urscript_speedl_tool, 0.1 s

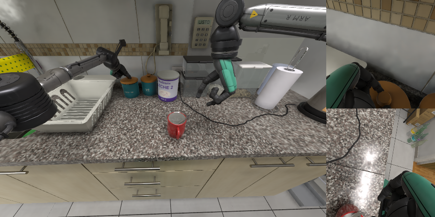R 143 209 309, -47 88 12, 80 48 -36, 18, tips 15 24 124, 15 70 125, 7 44 74, -10 40 66, -21 39 59. L -221 275 660, 45 81 38, 72 -8 -69, 11, tips 15 -29 124, 15 -64 125, 7 -45 62, -10 -43 56, -22 -42 51. Camera 1310, 0 63 78, 100 0 0

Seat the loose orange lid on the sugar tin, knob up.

speedl(in_tool([0.000, 0.000, 0.000, 0.00, 0.00, 0.00]), a=5) # right
rq_move(207) # right
set_thumb([0.000, 0.000, 0.000]) # right
set_index([0.000, 0.000, 0.000]) # right
set_middle([0.000, 0.000, 0.000]) # right
set_ring([0.000, 0.000, 0.000]) # right
set_little([0.000, 0.000, 0.000]) # right
speedl(in_tool([0.000, -0.004, 0.006, 0.00, 0.00, 0.00]), a=5) # left
rq_move(255) # left
set_thumb([0.005, -0.010, -0.001]) # left
set_index([0.000, 0.000, 0.000]) # left
set_middle([0.000, 0.000, 0.000]) # left
set_ring([0.000, 0.000, 0.000]) # left
set_little([0.000, 0.000, 0.000]) # left
